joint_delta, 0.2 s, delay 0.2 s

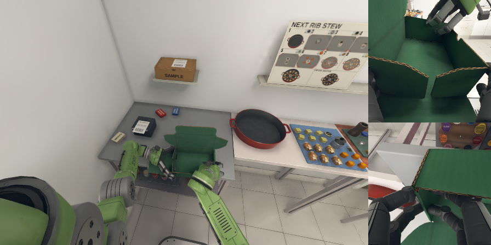R joints -39 -39 61 80 -11 -93 -25, 478 -71 64, 67 -24 -71, 7 96 -26, 4, tips 19 -14 143, 18 6 141, -18 4 140, -18 -15 146. L joints 22 4 46 20 116 -132 21, 487 121 34, 0 -97 -26, -100 0 -2, 126, tips 18 85 140, 18 -82 142, -18 -89 137, -18 85 139. Torso joints 781. Base. Camera 111 14 749, 68 12 -72, 18 -98 0

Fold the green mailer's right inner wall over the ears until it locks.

R498507522478559425540496t500512496i500490497m500483489r500529481 L496507494492500495506500t500500499i500504502m500501500r500501501 B500500500
